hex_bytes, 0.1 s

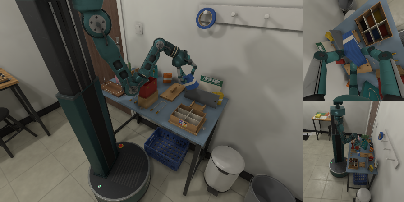R 197 412 759, 42 91 0, -90 42 11, 36, tips 0 -25 150, 26 15 152, -21 12 150. Base. Camera 680, -1 61 79, 100 2 0

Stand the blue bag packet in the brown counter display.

8B98348B96AB7E07F8DA0800800800800800800800800800800800800
